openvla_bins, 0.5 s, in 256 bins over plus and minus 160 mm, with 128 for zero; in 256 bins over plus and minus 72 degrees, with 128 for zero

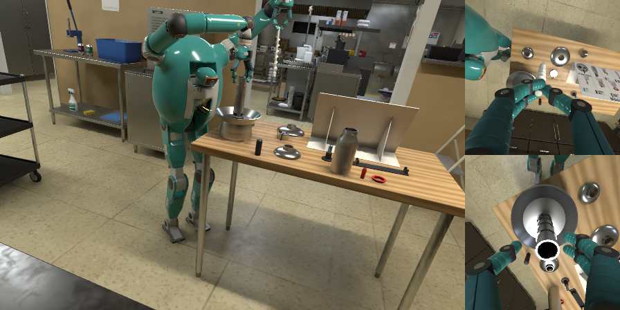R 38 -354 1362, -10 91 40, 66 -24 71, 66, tips 0 -42 145, 12 40 146, -12 41 147. L 236 -629 1440, -9 92 39, 98 16 -14, 0, tips 0 7 145, 12 -4 144, -12 -13 147. Base. Camera 1336, 10 -91 -40

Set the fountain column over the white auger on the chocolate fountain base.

113 82 99 130 114 122 133 128 128 128 128 128 128 128 128 128 103 123 97 129 114 123 0 128 128 128 128 128 128 128 128 128 128 128 128
